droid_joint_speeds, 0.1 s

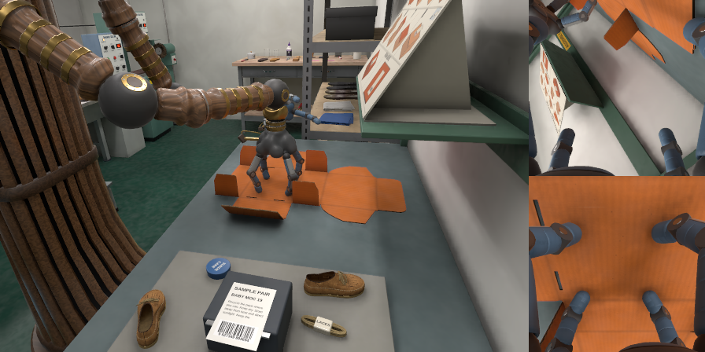R joints 5 52 -78 69 50 -85 19, 662 120 20, 0 1 -100, 73 68 1, 111, tips 0 -66 178, 66 -1 178, 0 65 178, -66 -1 178. L joints 65 21 -30 69 89 -91 -93, 665 439 112, 57 -80 -19, -11 15 -98, 189, tips 0 103 179, 105 0 179, 0 -105 179, -105 0 179. Torso joints 472. Base. Camera 855 -794 500, -22 87 -44, 97 23 -4

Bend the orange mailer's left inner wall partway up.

[0.00, 0.00, 0.00, 0.00, 0.00, 0.00, 0.00, 0.42, 0.000, 0.000, 0.000, 0.000, 0.000, 0.000, 0.000, 0.000, 0.000, 0.000, 0.000, 0.000, 0.00, -0.05, 0.00, 0.14, -0.02, 0.00, 0.10, 0.02, 0.000, 0.000, 0.000, 0.000, 0.000, 0.000, 0.000, 0.000, 0.000, 0.000, 0.000, 0.000, 0.000, 0.000, 0.000, 0.01]
